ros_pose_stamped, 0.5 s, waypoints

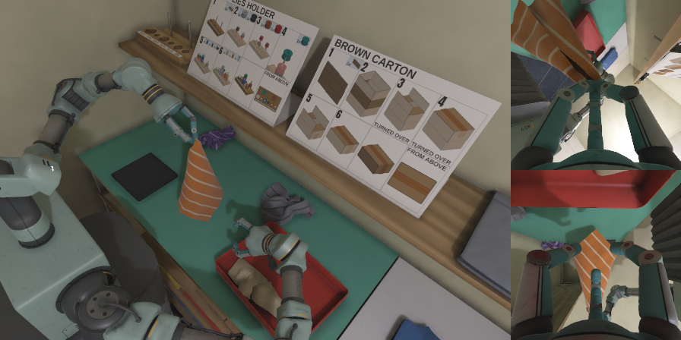R 468 -176 150, 3 79 -62, -85 34 39, 50, tips 0 -33 147, 28 16 147, -28 17 146. L 483 66 390, 19 -76 -63, 93 -5 35, 0, tips 0 8 147, 5 -5 149, -5 -5 148. Base. Camera 47 -579 1043, 53 46 -71, 70 -71 6
right_pose: {position: {x: 0.4684, y: -0.1764, z: 0.1504}, orientation: {x: -0.435, y: 0.787, z: 0.373, w: 0.227}}
right_gripper: {position: 0.0496}
right_thumb: {thumb_x: 0.0000, thumb_y: -0.0328, thumb_z: 0.1466}
right_index: {index_x: 0.0284, index_y: 0.0163, index_z: 0.1466}
right_middle: {middle_x: -0.0284, middle_y: 0.0167, middle_z: 0.1463}
left_pose: {position: {x: 0.4835, y: 0.0656, z: 0.3904}, orientation: {x: 0.703, y: 0.564, z: -0.180, w: 0.393}}
left_gripper: {position: 0.0000}
left_thumb: {thumb_x: 0.0000, thumb_y: 0.0076, thumb_z: 0.1471}
left_index: {index_x: 0.0050, index_y: -0.0049, index_z: 0.1485}
left_middle: {middle_x: -0.0053, middle_y: -0.0050, middle_z: 0.1475}
base: {forward: 0.0000, left: 0.0000, turn_left: 0.000}

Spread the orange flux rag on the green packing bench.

right_pose: {position: {x: 0.4683, y: -0.1766, z: 0.1504}, orientation: {x: -0.435, y: 0.787, z: 0.374, w: 0.226}}
right_gripper: {position: 0.0501}
right_thumb: {thumb_x: 0.0000, thumb_y: -0.0330, thumb_z: 0.1467}
right_index: {index_x: 0.0288, index_y: 0.0164, index_z: 0.1466}
right_middle: {middle_x: -0.0283, middle_y: 0.0161, middle_z: 0.1465}
left_gripper: {position: 0.0412}
left_thumb: {thumb_x: 0.0000, thumb_y: -0.0202, thumb_z: 0.1283}
left_index: {index_x: -0.0296, index_y: 0.0176, index_z: 0.1148}
left_middle: {middle_x: 0.0267, middle_y: 0.0158, middle_z: 0.1169}
base: {forward: 0.0001, left: 0.0001, turn_left: 0.000}
